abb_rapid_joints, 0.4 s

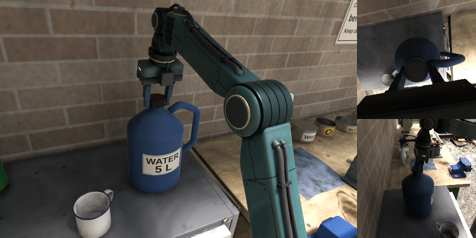R joints -4 24 57 1 89 -1, 517 32 277, 17 1 -98, 6 -100 0, 51. Camera -43 244 548, 78 -40 -47, -42 -91 7
MoveAbsJ [-3.7,23.8,57.2,1.5,88.9,-1.1], vmax, fine, tool0;
g_MoveTo 50.7;

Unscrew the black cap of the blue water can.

MoveAbsJ [-2.8,20.1,64.4,0.8,84.9,-0.8], vmax, fine, tool0;
g_MoveTo 40.9;
